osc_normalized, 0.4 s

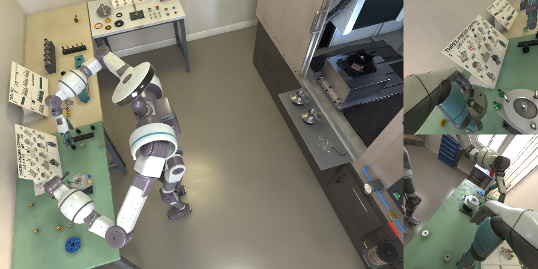R 543 -270 192, 0 0 -100, 8 100 0, 106, tips 21 -7 154, 30 117 157, 6 122 155. L 663 86 151, 2 -1 -100, -81 59 -2, 85, tips 21 -5 154, 30 -111 155, 6 -110 154. Base. Camera -76 993 1805, -11 -52 -84, -96 28 -5

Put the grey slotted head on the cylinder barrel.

[0.000, 0.000, 0.000, 0.000, 0.000, 0.000, -0.78, 0.000, 0.000, 0.000, 0.000, 0.000, 0.000, 0.000, 0.000, 0.000, -0.445, -0.230, 0.254, 0.002, 0.006, 0.120, -0.19, 0.000, 0.000, 0.000, 0.000, 0.000, 0.000, 0.000, 0.000, 0.000, 0.000, 0.000, 0.000]
